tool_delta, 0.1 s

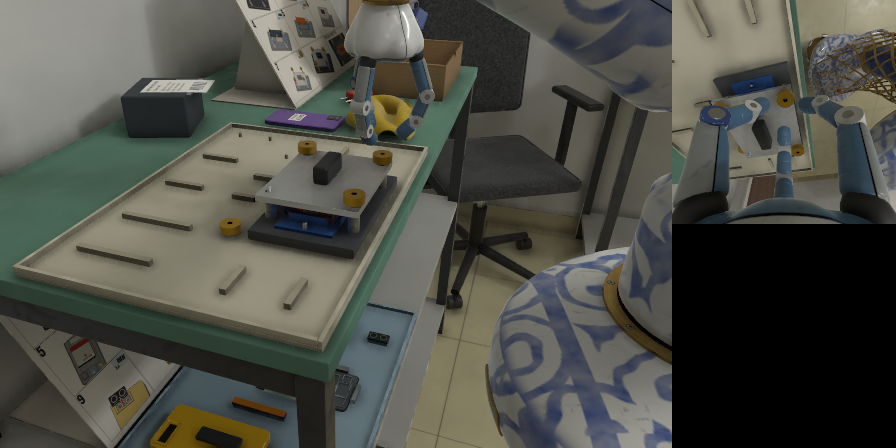R 56 240 652, 0 100 1, 47 0 -88, 38, tips 0 -27 146, 23 14 146, -23 13 146. Base. Camera 1208, 0 51 86, 100 1 0

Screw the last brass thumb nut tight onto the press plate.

R484499482499500455501t500500500i501500500m500500500 B500500500
